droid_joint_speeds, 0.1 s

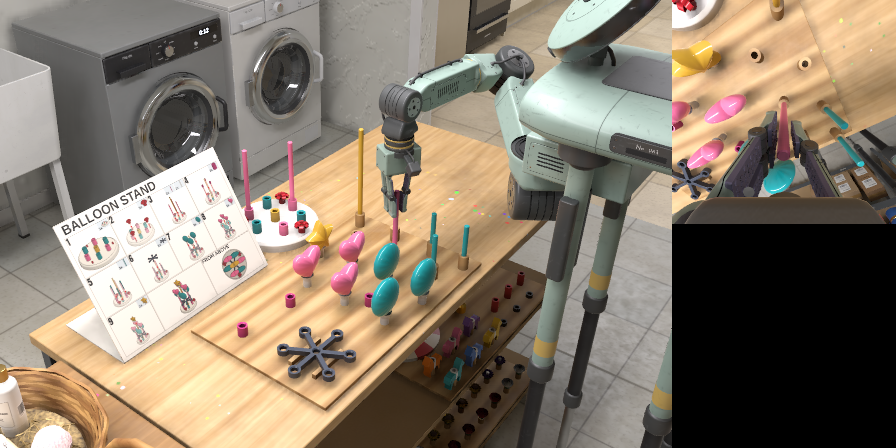R joints 55 109 -66 135 121 -92 115, 506 100 164, -1 1 -100, -50 -86 0, 17. Torso joints 608. Base. Camera -307 1350 1068, 52 -66 -54, -79 -62 -1

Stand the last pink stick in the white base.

[0.00, 0.00, 0.00, 0.00, 0.00, 0.00, 0.00, 1.00, 0.000, 0.000, 0.000, 0.00]
